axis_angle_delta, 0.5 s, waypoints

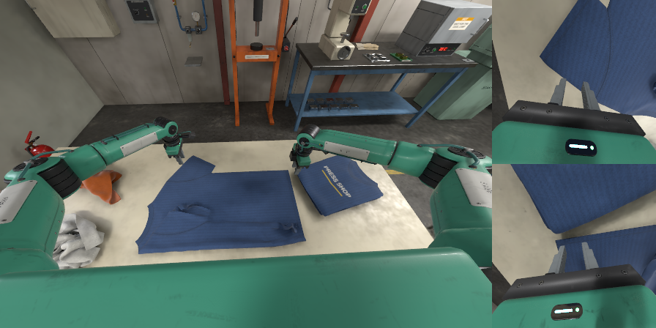R 589 -266 891, 0 0 -100, -100 0 0, 32. L 688 299 877, -1 -1 -100, -100 -1 1, 32. Base. Head -3 52. Camera 133 -4 1524, 62 -3 -79, -5 -100 0

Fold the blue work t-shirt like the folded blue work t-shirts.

right position: 2.8 2.1 -3.7; rotation: -0.02 -0.66 -0.75 0.7
left position: 4.9 -2.9 -3.8; rotation: 0.02 0.08 -1.00 0.5
base: 0.0 0.0 0.0
head: -0.1 0.0
